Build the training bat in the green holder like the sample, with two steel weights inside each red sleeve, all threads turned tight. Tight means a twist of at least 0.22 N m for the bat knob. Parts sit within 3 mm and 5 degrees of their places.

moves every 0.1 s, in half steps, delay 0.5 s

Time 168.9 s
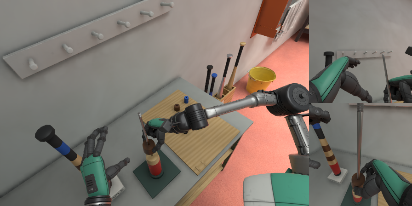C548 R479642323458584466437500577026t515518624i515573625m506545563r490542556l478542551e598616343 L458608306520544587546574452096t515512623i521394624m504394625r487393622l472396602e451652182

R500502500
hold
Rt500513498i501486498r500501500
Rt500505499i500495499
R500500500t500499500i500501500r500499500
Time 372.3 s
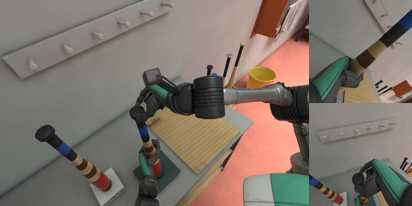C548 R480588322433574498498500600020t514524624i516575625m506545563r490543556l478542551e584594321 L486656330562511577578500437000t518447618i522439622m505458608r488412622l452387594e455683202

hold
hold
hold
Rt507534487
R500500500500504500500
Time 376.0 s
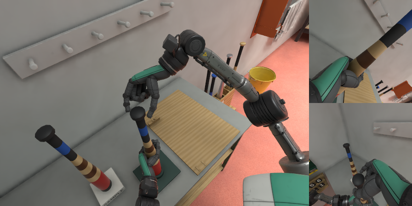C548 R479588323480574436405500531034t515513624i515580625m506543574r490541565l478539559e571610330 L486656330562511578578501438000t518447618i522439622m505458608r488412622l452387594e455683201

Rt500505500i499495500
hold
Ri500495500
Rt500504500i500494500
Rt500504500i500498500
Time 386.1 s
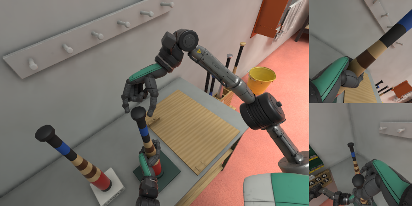C548 R479588323481574436404500528034t515513624i515580626m506543574r490540566l479539559e571610329 L487656330562511578578501438000t518447618i522439622m505458608r488412622l452387594e455683201

R500500500500502500500t500504500i500494500
Rt500504500i500498500
R500500500500502500500
R500500498500512500500t500506499i501490498
R502500498500524500500t501518496i503476494m500500497r500500497l500500498
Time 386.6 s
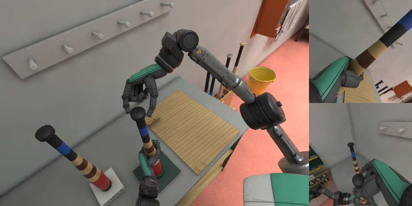C548 R479588323481574436404500528028t515517624i515576626m506543574r490540566l479539559e571610330 L487656330562511578578501438000t518447618i522439622m505458608r488412622l452387594e455683201

R504500497500532500500t503530491i505465488
R504500497500532500500t504534489i505464486m500500497r500500497l501500497
R502500498500522500500t505534489i505464486m500500497r500500497
Rm500500497r500500497l501501498
Rt507533489m500500497r500500497l500500498
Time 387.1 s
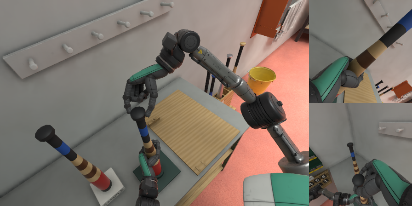C548 R479588323477574437406500534023t515520624i515573626m506543574r490540566l479539559e575611332 L487656330562511578578501438000t518447618i522439622m505458608r488412622l452387594e455683201

Rm500500497r500500497l500500498 L496504501
hold
R500502500500506502500m500500497r500501497l500501498
R502502498500520502500
R504502497500532500500
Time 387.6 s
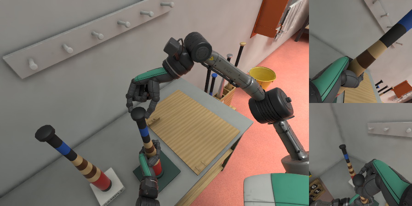C548 R479588322467574442413500550021t512522624i515572626m506544569r490540561l479540555e580610334 L487656330562511578578501438000t518447618i522439622m505458608r488412622l452387594e455683201

R503502495502536500500t508533489m500501498r499501499l500501499
R502504498502532500500
hold
R498502500500508500500r500502499
hold
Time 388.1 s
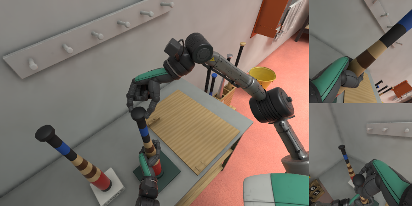C548 R479588322462574444417500556021t512522624i515573626m507544564r490541557l479541552e583609335 L487656330562511578578501437000t518447618i522439622m505458608r488412622l452387594e455683201

hold
Rt509533489
R498502500500504500500
R500502500500514500500
R502502498500528500500e519480491
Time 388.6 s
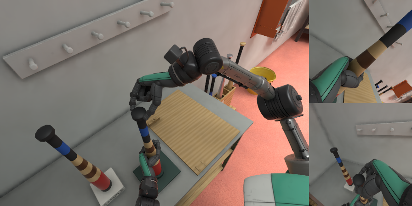C548 R480588322453574452428500569021t513522624i515573626m507545563r490542556l478542551e586608335 L487656330562511577578501437000t518447618i522439622m505458608r488412622l452387594e455683201

R501502496500536498500
R499504496500536498500
R498504498500526500500t512533489
hold
hold
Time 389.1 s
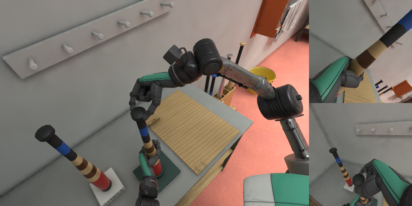C548 R480588322451574454431500573021t513522624i515573626m507545563r490543556l478542551e587606335 L487656330562511577578501437000t518447618i522439622m505458608r488412622l452387594e455683201

hold
R498502502
Rt513533488 Lt501488494i499508497m500502499
Lt500498499i500501500m500501500l500499500
Lt500502500i500498500m500499500r500499500
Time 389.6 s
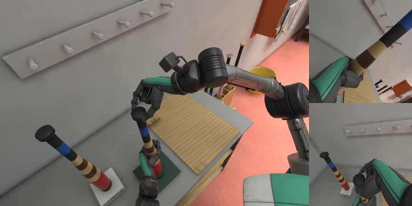C548 R480588322443574463446500584021t512522624i516573626m507545563r490543556l478542551e589603333 L487656330563511577578501437000t518447618i522439622m505458608r488412622l452387594e455683201

Lt499502499i500498500r500498500
Lt499502499i500498500m500498500r500497500l500501501
Lt499501500i500498500m500497501r500497500l500500501
Lt497517504i500490502m500490507r500493500l507501502
Lt497527505i500482502m500474513r500491500l513505506
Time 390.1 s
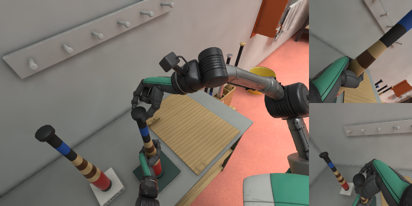C548 R480588322443574463446500584021t513522624i516573626m507545563r490543556l478542551e589603333 L487656330563511577578501437000t518449618i522438623m505458609r488412622l452387594e455683201

Lt497535505i499476502m499469513r500488500l511505505
Rt509535488i505465487 Lt498529503i499479501m499475508r500492500l510504503
Lt500519501i499485500m499479503r500494500l507503502
Lt501516500i500486499m500479501r500496500l505502501
Rt505522494i502478494 L495498493t501514500i500489499m500480500r500498500
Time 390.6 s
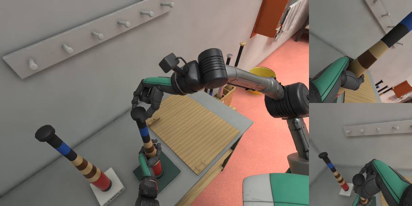C548 R480588322443574465447499585022t517521624i515572625m507545563r490543556l478542551e589603333 L486657330562511578578500438007t517461620i522430624m505449614r488406622l457389597e455684201

R500500500t500504499i499496499 L484492478t501511500m500486500
R500500500t499499500i499501500 L469486459t500509498m500490500l501501501e488456443
R500500500t500499500i500502500 L456480442e489434421
R500500500t501499500i500502500 L448478434e495418408
Rt501499500i500502500 L448478432e502406404
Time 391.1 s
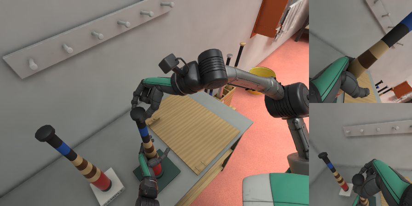C548 R479588323443574465447499585022t518521624i517572626m507545563r490543556l478542551e589603333 L486657330562511578578500438083t515500625i521398625m504407625r487393622l471395602e455684201

R500492500t500493500i500506500m500499503r500498502l500499501 L448478432
R502474502t499489500i500511500m500499507r500499504l501497503 L451480435l500499500
R506460501502502500500t498487500i499515500m500498507r500497505l501498505 L456480440500502500500
R521462505502506500500t498487500i499514500m500500506r500499506l500499503 L468484457
R532472509500508500500t499492500m500501505l500500502 L477488471500500500500
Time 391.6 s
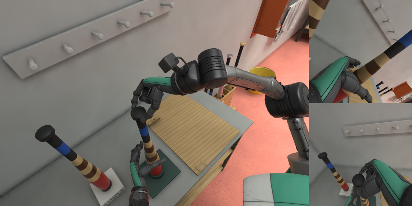C548 R479588323443574465447500585027t517518624i516575626m507545563r490543556l478542551e589603333 L476653317562511578579500438096t515512623i521396625m504394625r487393622l472396602e454667181

R539476514500510500500m500501503r500501503l501499502 L485496482e510478484
R541478513500510500500m500500502r500500502l501500502 L486496486e508490487
R558478519500514500500r500500502 L490494488
R579478523500520500500l500500502e558492505 Le503502495
R579482525500520498500
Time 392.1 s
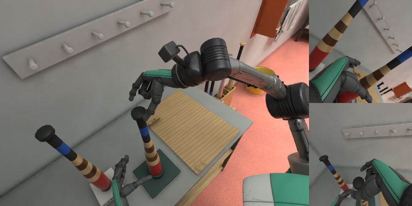C548 R482581323442574467450500586052t515501625i515593626m507543571r490540563l478539556e589600330 L465648303562510578578500438096t515512623i521396625m504394625r487393622l472397603e460646166

R565480515500516500500l500500501
R536498510500510498500
hold
hold
hold
